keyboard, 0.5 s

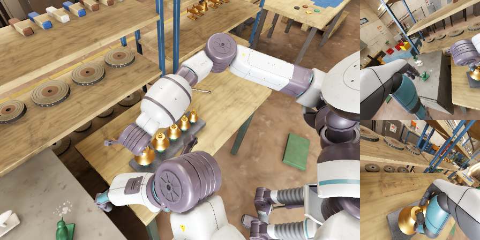R -140 808 519, 0 100 0, 8 0 100, 11, tips 24 36 133, 26 80 135, 9 54 93. L -90 555 187, 0 100 1, 99 0 -10, 119, tips 21 14 152, 30 -130 154, 6 -130 154. Base. Camera 992, 2 77 64, 100 -3 0

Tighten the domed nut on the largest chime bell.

R> a1 f3 w1 q53
